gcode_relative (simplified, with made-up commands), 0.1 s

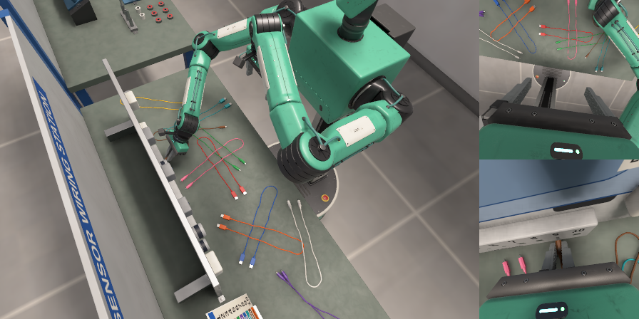R 680 -197 57, 57 1 -82, 1 -100 -1, 11. L 344 -50 492, 0 0 -100, 0 -100 0, 110. Base. Camera 753 497 1216, -26 -40 -88, -87 49 3

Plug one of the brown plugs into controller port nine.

T1 G91 G1 X0.0 Y0.0 Z0.0 A0.0 B0.0 C0.0 S0.0
